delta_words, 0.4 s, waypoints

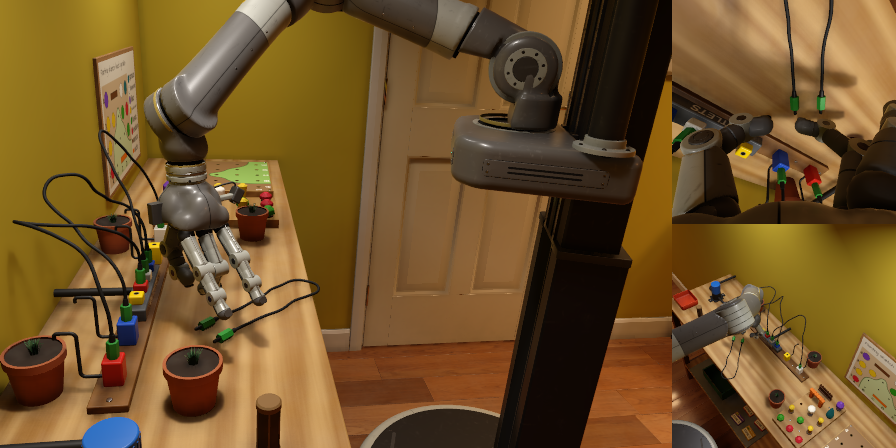R -200 418 785, 6 100 -6, 71 -9 -70, 26, tips 0 -26 158, 30 124 157, 0 24 160, -30 124 158. Camera 481, 2 35 94, 100 -6 0

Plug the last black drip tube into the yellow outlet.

R right 28 down 36 near 2 ccw 17 open 1t500500500i500500500m500500500r500501499
